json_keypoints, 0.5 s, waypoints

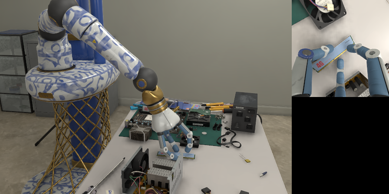R 358 562 20, -2 42 -91, 86 48 20, 35, tips 0 -26 146, 22 12 146, -22 13 146. Camera 1198 653 497, -92 -21 -33, -22 98 -1
{"arm": {"points": [359.7, 512.4, 129.1, 334.0, 549.3, 14.5, 381.5, 575.6, 25.7], "thumb": [0.0, -25.6, 146.3], "index": [22.2, 12.5, 146.4], "middle": [-22.4, 13.0, 146.4]}}

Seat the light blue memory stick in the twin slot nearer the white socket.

{"arm": {"points": [359.1, 511.1, 125.0, 339.0, 551.1, 11.8, 373.5, 571.0, 20.0], "thumb": [0.0, -18.7, 146.1], "index": [14.9, 8.8, 146.4], "middle": [-15.9, 9.0, 146.4]}}
